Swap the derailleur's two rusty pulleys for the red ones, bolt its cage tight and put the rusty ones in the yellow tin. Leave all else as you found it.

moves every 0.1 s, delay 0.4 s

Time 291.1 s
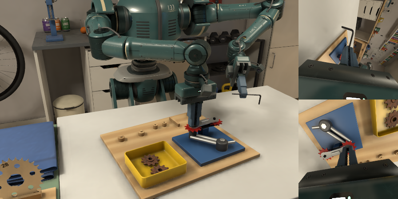C524 R531597420501600500401501485006e463543452 L577585446493549413497413452003e628527543

R500500501501559500500
R500500501500559500500
R500500501500560500500
R500500501500555500500
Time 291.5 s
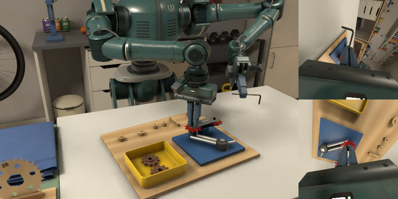C524 R531597420500600500427501568006e463544452 L577585446493549413497413452003e628527543

R500500501500535500500
hold
hold
hold
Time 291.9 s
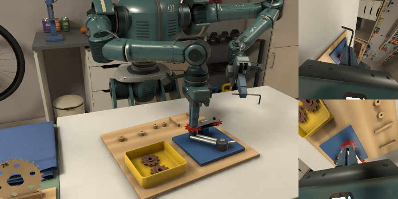C524 R531597420500600499505501600006e463546452 L577585446493549413497413452003e628527543

R500500500501475500510
R500500500501450500507
R500500500500441500500
R500500500500441500500
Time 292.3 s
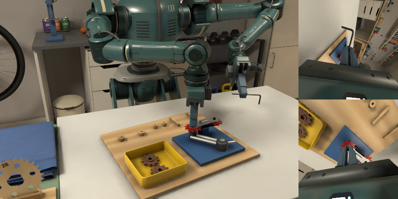C524 R531597420500600499515501599006e463546452 L577585446493549413497413452003e628527542

R500499500500441500500
R500500500500440500500
R500500500500441499500
R500500500500440499500
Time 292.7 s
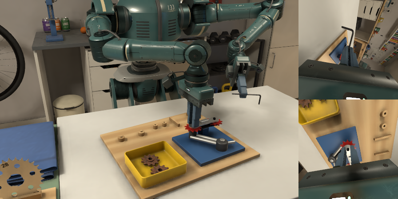C524 R531597420500600500439500579013e463545452 L577585446493548413497413452003e628527543

R500500500500440500500
R500500500499440500500
R500500500500440500500
R500500499500441500500
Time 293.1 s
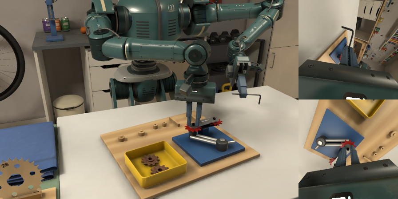C524 R531597420501600500400501502013e463543452 L577585446493548413497413452003e628527543

R501500500500440500500
R500500500500440500500
R500500500500441500500
R500500500500441500500
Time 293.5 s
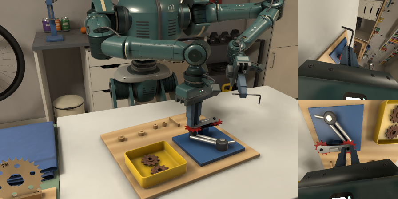C524 R531597420500600500436500423013e463542452 L577585446493548413497413452003e628527543

R500500500500441500500
R500500500500440500500
R499500500500441500500
R500500500500440500500
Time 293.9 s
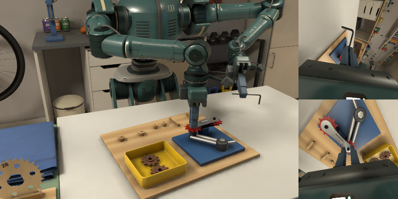C524 R531597420500600500521500402013e463541452 L577585446493548413497413452003e628527543

R500500500500442500500
R500500500500442500500
R500499500500440500500
R500500500500449500486
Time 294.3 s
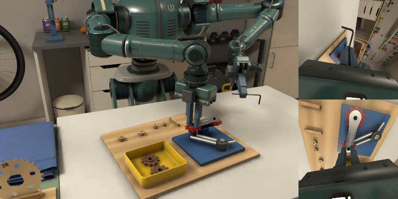C524 R531597420500600500590500456013e463541452 L577585446493548413497413452003e628527543

R500500500500490500500
R500500500500535500500
R500500500500556500500
R500500500500560500500
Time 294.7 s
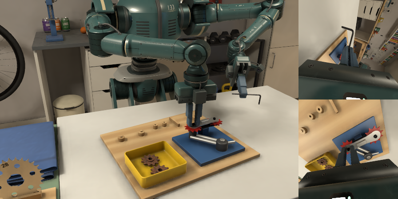C524 R531597420500600500592500538012e462540452 L577585446493548413497413452003e628527543

R499500500500559500500
R499500500500559500500
R499500500500559500500
R499500500500559500500
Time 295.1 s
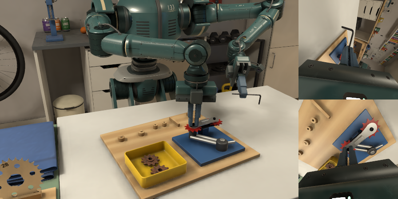C524 R531597420500600500596500471006e463541452 L577585446493549413497413452003e628527543

R499500500500559500500
R499500500500559500500
R499500500501559500500
R499500501501560500500
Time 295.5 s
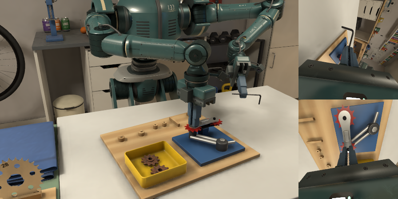C524 R531597420501600499526499404006e463541452 L577585446493549413497413452003e628527543

R499500501500559500500
R499500501500559500500e500505500
R499500501501559500500
R499500501501559500500
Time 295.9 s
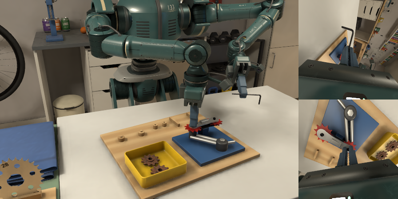C524 R531597420501600500450500413006e463542452 L577585446493549413497413452003e628527543

R499500501501559500500
R499500501501559500500
R500500501501560500500
R500500501501560500500
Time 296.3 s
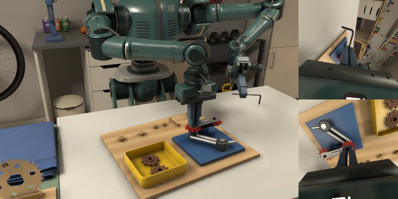C524 R531597420501600499401501485006e463543452 L577585446493549413497413452003e628527543

R500500501500560500500
R500500501500559500500
R500500501501559500500
R500500501501555500500
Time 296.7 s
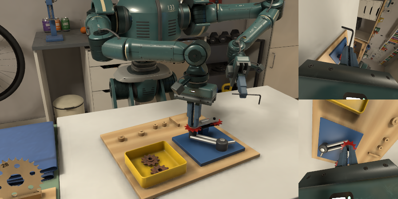C524 R531597420501600500427501568006e463544452 L577585446493548413497413452003e628527543

R500500501500534500500
R501500500500513500500
hold
hold
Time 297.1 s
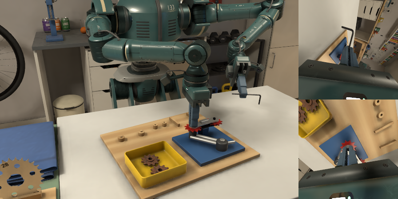C524 R531597420500600500504500600006e463545452 L577585446493548413497413452003e628527543

R500500500500474500510
R500500500500450500507
R500500500500441500500
R500500500500441500500
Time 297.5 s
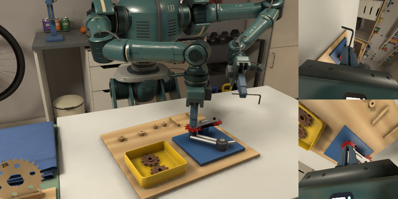C524 R531597420500600500516500599006e463546452 L576585446493548413497413452003e628527543

R500500500500441500500
R500500500500440500500
R500500500500440500500
R499500500500440500500
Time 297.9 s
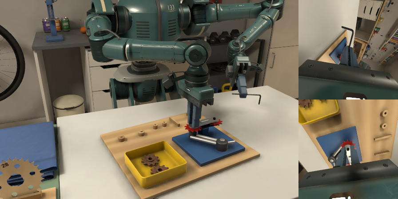C524 R531597420500600500439500579013e463544452 L577585446493548413497413452003e628527543

R499500499500441500500
R500500499500441500500
R501500500500441500500
R501500501500441500500
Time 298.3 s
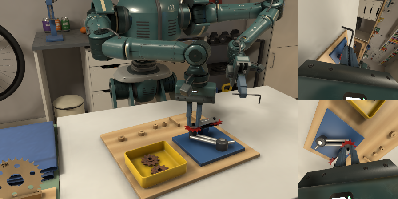C524 R531597420500600500400500501013e463543452 L577585446493548413497413452003e628527543

R500500500500441500500
R500500500500440500500
R500500500500440500500
R500500500500441500500
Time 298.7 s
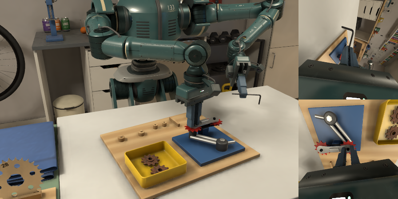C524 R531597420500600500445500416013e463542452 L577585446493548413497413452003e628527543

R499500500500441500500
R499500500500441500500
R500500500500441500500
R501500500500449500486
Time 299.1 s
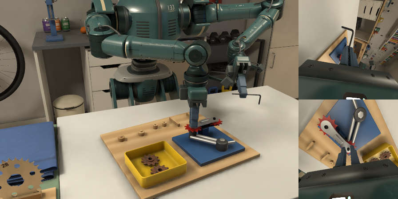C524 R531597420500600500521500402013e463541452 L577585446493548413497413452003e628527543

R501499500500490500500
R500499500500535500500
R499499500500556500500
R499499500500559500500
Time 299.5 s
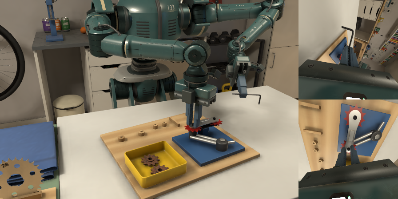C524 R531597420500600500587500451010e463541452 L577585446493548413497413452003e628527543

R499499500500561500500
R499499500500560500500
R499499500500559500500
R499499500500559500500
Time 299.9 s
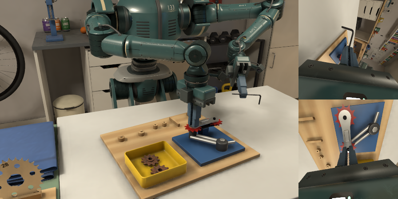C524 R531597420500600500538500407007e463541452 L577585446493549413497413452003e628527543

R499499501500560500500
R499499501500559500500
R499499501501559500500e500507501
R499499501501559500500
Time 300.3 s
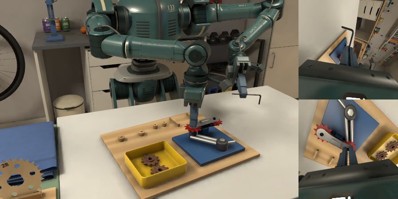C524 R531597420501600500450500413007e463542452 L577585446493549413497413452003e628527543

R500499501501559500500
R500499501500560500500
R500499501500560500500
R500499501501559500500
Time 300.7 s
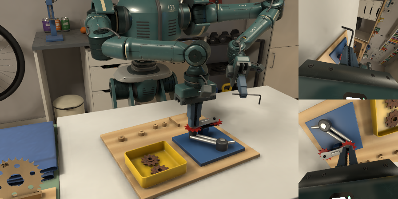C524 R531597420501600500401500484007e463544452 L577585446493549413497413452003e628527543

R500499501501560500500
R500499501500559500500
R500499501500559500500
R500499500500556500500
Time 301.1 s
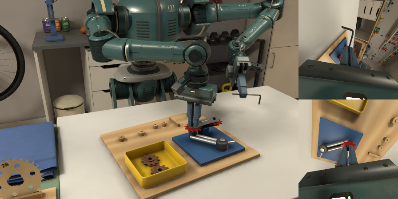C524 R531597420500600500427500568007e463545452 L577585446493549413497413452003e628527542

R500499500500535500500
R500499500500513500500
hold
hold
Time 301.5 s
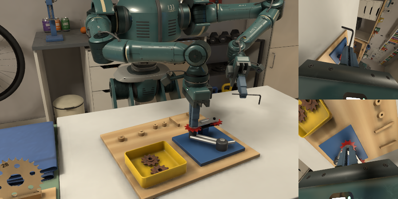C524 R531597420500600500504500600007e463546452 L577585446493549413497413452003e628527543

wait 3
R500498500
hold
hold
R500498500500500500510
R500498500500500500506
hold
hold
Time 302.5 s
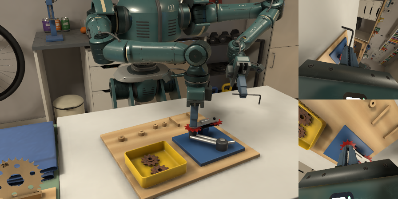C524 R531597420500600500515500599007e463546452 L577585446493549413497413452003e628527543

R500498500 L495499498
R500492501 L485497494
R498484499500495499500 L473495488501500500500
R494476496500484498500 L462494483
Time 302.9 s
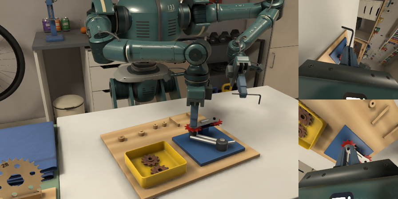C524 R531597420500600500515500599013e463546452 L577585446493548413497413452003e628527543

R491473494500472497500 L454494480501500500500
R490476494500461496500 L451495479e468494451
R490478493499455495517 L452496478
R490481494498454495500 L453498479499500499500
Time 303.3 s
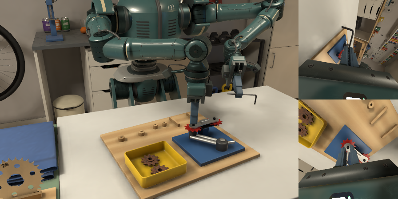C524 R531592420501600500509500600013e462543452 L568583442493549413497413451003e623526531

R490482494496454495500 L459504483
R491484494495455494500 L471510488499500500500
R491484493494454494500 L483510493
R491484493493454495500 L493506497499500500500
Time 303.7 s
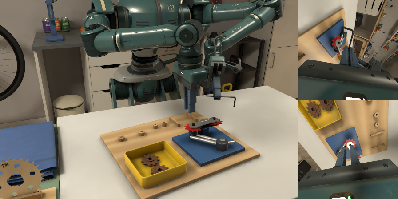C524 R526581416508600501451503587022e456539450 L547581432494550413497413450003e609525511

R490484493492454495500 L498502499
R491485494491454495500
R491486493489455495500
R491486493488455495500
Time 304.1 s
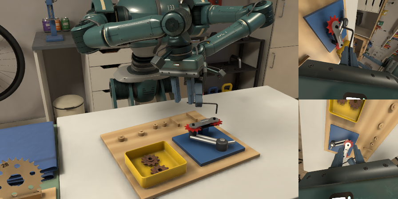C524 R522574414515599501408514536030e449536450 L536585428494549413497413451003e602529504

R490486493488455496500
R490486493487455496500
R491487493486457496500
R490488493485458496500
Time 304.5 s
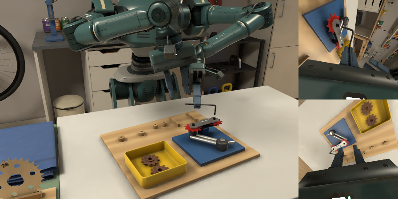C524 R518568411523597499408521467030e443535450 L535585427494548413497412452003e602529504

R491490494486462497500
R491494494489470498500
R494497496492481499500
R497499498496492500500
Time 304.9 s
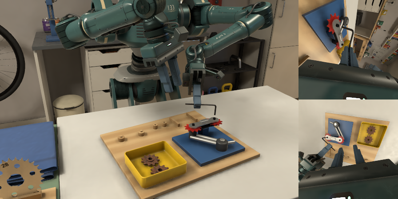C524 R514561408530595497450513414030e438533450 L535585428494548413497412452003e602529504

hold
hold
hold
hold
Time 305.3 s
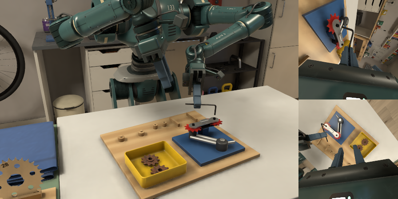C524 R510559405534594495486500401030e435534450 L535585427494548413497412452003e602529504

hold
R501501500
hold
R500501500
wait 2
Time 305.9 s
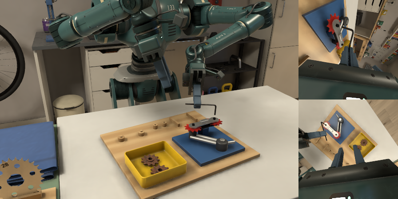C524 R511559405534594495487499401030e435533450 L536585427494548413497412452003e602529504

L499504500499499496500e493498495
L499509500497498492500
L499509500498499492500
L499508501499500494500
L500505500500500496500
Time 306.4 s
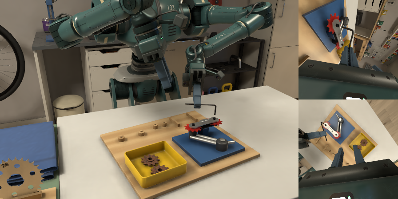C524 R511559405534594495487499401030e435534450 L536586428496548412495412452003e601529503

L500504500500500498500
L499503500
L499503500
L499502500
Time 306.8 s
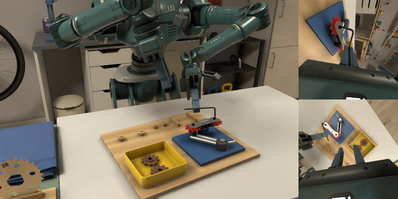C524 R511559405534594495487499401030e435534450 L535589428501546411487412454003e597530500

L498502500
hold
L498501500501500504500
L501498500501500508500
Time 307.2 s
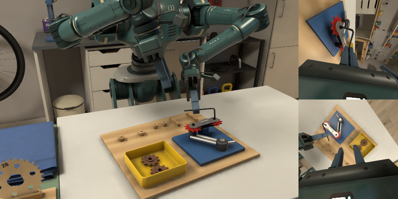C524 R511559405534594495487499401030e435534450 L535590428502546411486412454003e596530500

L502497501501501512500
L502498500501500509500
hold
L500502500
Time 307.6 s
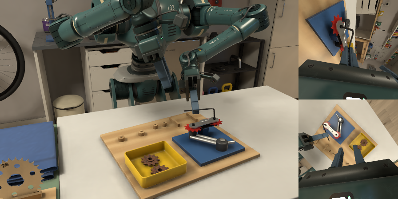C524 R511559405534594495487499401030e435534450 L535589428500546411490412454003e598531501

hold
L500502501501501501500
L500503502501504501500
L501503504501508501500
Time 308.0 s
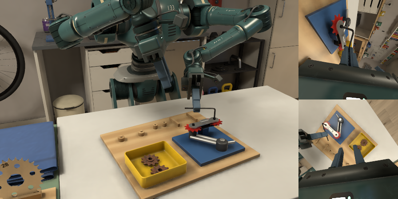C524 R511559405534594495487499401030e435534450 L535588428496546411496411454003e600532502

L500501505500510501500e511496509
L500501506500510501500
L501502506501510501500
L501502505501509500500
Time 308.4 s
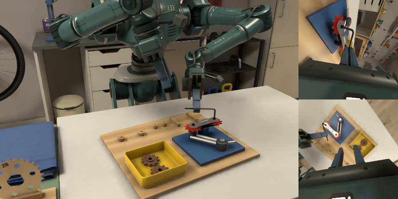C524 R511559405534594495487499401030e435534450 L535589428491547412494412454003e603532504

L501502503501506500500
hold
hold
L501502503501504500500
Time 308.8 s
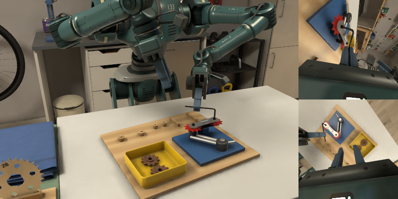C524 R511559405534594495487499401030e435533450 L536589430477546414487411455003e607530508

L502502506501509500500
L502502507500511501500
L503502507500510500500
L502502506501506500500
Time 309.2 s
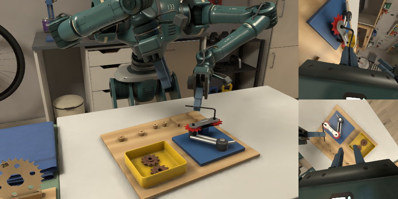C524 R511559405534594495487499401030e435533450 L536589431474547415485411456003e609530510

hold
hold
L503502505501504500500
L504502508501507500500
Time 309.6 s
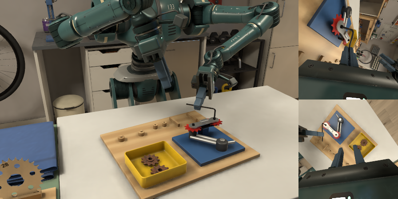C524 R511559405534594495487499401030e435533450 L536589433462546420480411459003e613530514

L504502507501505500500
hold
hold
L504502506501502500500
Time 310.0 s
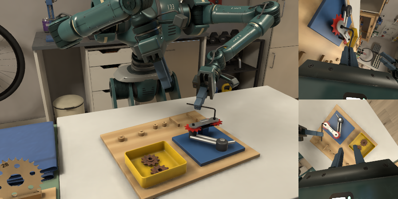C524 R511559405534594495487500401030e435533450 L536589433457546422478411460003e614530516

L505502507501504500500
hold
L504502506501500499500
hold
